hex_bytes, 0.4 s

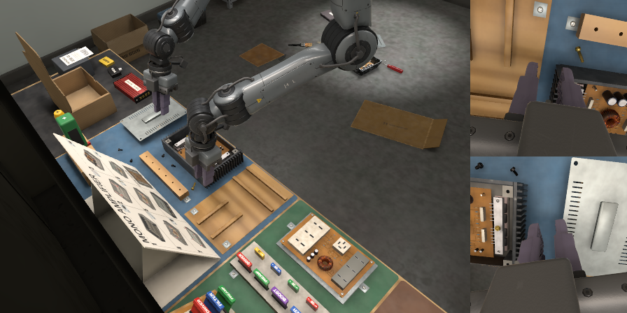R -282 752 880, -15 96 -22, -85 -1 53, 17. L -137 782 623, -10 99 -7, -66 -1 75, 26. Base. Camera 868, -5 75 66, 100 7 0

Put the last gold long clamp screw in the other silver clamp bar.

7F99D97397C38E48E4D19928A399E983D6976E4BA3800800800
